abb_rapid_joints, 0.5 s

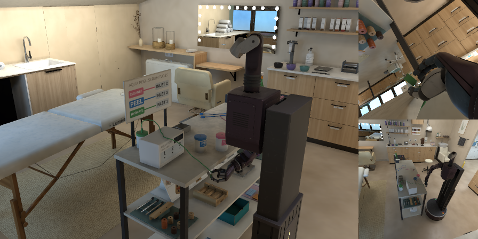R joints 4 56 -66 76 4 43 -90, 326 -204 811, 87 49 -5, -45 73 -51, 25, tips 13 21 104, 20 59 105, 5 59 105, -8 33 55, -18 33 50. Torso joints 793. Base. Camera -468 1121 1713, 57 -74 -35, -79 -61 0
MoveAbsJ [4.3,56.4,-65.9,76.4,3.7,42.8,-89.5], vmax, fine, tool0;
g_MoveTo 25.0;
Set_thumb [12.9,21.0,103.9];
Set_index [19.9,58.7,105.2];
Set_middle [5.4,58.6,104.7];
Set_ring [-8.1,33.3,55.2];
Set_little [-17.8,33.0,49.7];
Set_torso [792.7];
Set_base [0.0,0.0,0.0];

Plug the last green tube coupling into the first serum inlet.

MoveAbsJ [5.1,55.5,-66.2,76.3,3.3,41.9,-89.0], vmax, fine, tool0;
g_MoveTo 25.1;
Set_thumb [12.8,20.4,104.7];
Set_index [19.9,58.1,105.2];
Set_middle [5.4,58.9,104.9];
Set_ring [-8.1,33.9,55.9];
Set_little [-17.9,32.9,50.6];
